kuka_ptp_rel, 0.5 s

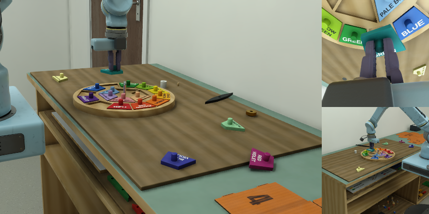R joints -45 40 -24 109 15 43 86, 492 223 865, 0 0 -100, -100 5 0, 11. Torso joints 495. Base. Camera 3 -894 1126, 48 82 -31, 87 -50 4

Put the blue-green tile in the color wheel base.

PTP_REL {A1 -2.12, A2 4.30, A3 0.04, A4 -2.33, A5 3.66, A6 -1.25, A7 5.77}
GRIP(0.0)
